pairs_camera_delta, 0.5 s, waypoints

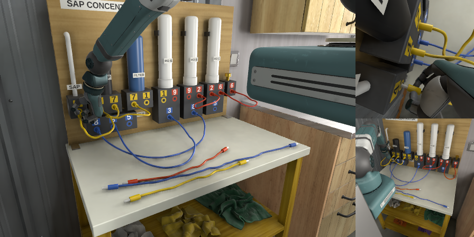R -356 -3 831, -85 46 25, 52 71 48, 1, tips 17 35 105, 19 57 107, 7 45 63. Camera 404, 1 -95 -32

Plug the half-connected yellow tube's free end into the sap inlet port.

position x=-1 y=-9 z=+4 rotation rx=+0.2 ry=+0.4 rz=+0.4 grip=-1 thumb thumb_x=+1 thumb_y=+16 thumb_z=-8 index index_x=+3 index_y=-16 index_z=-9 middle middle_x=+0 middle_y=+0 middle_z=+0
